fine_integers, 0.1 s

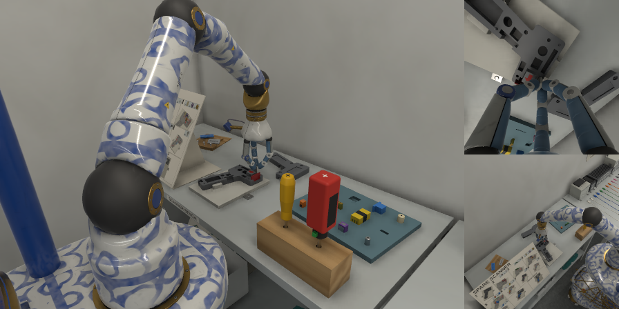R 543 227 859, 1 2 -100, 100 0 1, 4, tips 0 -13 147, 7 5 148, -7 5 147. Base. Camera -70 -424 1303, 57 71 -42, 77 -64 -5
54288,22747,85909,-22138,-22128,-365,437,0,-1277,14719,736,476,14789,-722,542,14681,0,0,0

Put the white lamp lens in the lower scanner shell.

54297,22760,85681,-22133,-22132,-362,0,0,-484,14382,561,-29,14628,-526,191,14513,2,-1,0
